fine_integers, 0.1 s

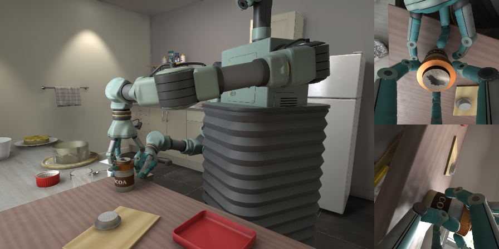R 463 -89 30, 50 80 -34, 46 9 89, 75, tips 0 28 102, 23 13 147, -71 41 147. L 502 -86 94, 0 0 -100, -96 29 0, 64, tips 0 39 146, 35 -20 146, -35 -21 146. Base. Camera 578 672 341, -37 -92 -16, -93 37 0
46280,-8940,2965,10810,22271,17222,7497,0,2842,10231,2296,1301,14658,-7072,4081,14673,50222,-8564,9353,18746,-25179,41,6432,0,3924,14578,3468,-2030,14585,-3539,-2082,14605,0,0,0

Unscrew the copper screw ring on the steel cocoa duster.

47157,-7556,2773,10843,22266,17179,7475,0,2863,10180,2314,1296,14645,-7068,4079,14675,50187,-8592,9420,18745,-25179,40,4943,0,1166,13581,-61,-52,12933,-17,93,12905,3,-2,1
